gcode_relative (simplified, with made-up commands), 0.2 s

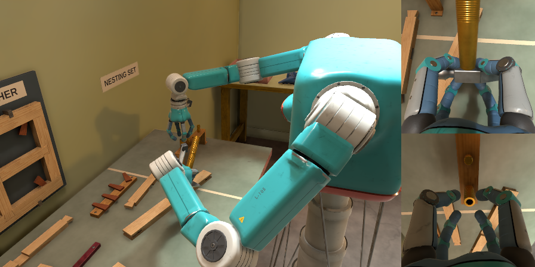R 560 -138 915, -1 0 -100, -67 74 1, 34, tips 0 -24 123, 24 0 123, 0 24 123, -25 0 123. L 441 97 883, 10 -69 -71, -70 -56 44, 28, tips 0 21 122, 22 0 121, 0 -20 121, -21 0 121. Base. Camera 70 853 1482, 34 -83 -45, -93 -36 -4

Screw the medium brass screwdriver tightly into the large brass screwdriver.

T1 G91 G1 X-0.7 Y-0.6 Z-10.7 A0.0 B0.0 C0.0 S34.4
T2 G91 G1 X0.0 Y0.0 Z0.0 A0.0 B0.0 C0.0 S12.5
T2 M100 (index) 0.0 0.0 -1.0
T2 M100 (middle) 1.0 0.0 0.0
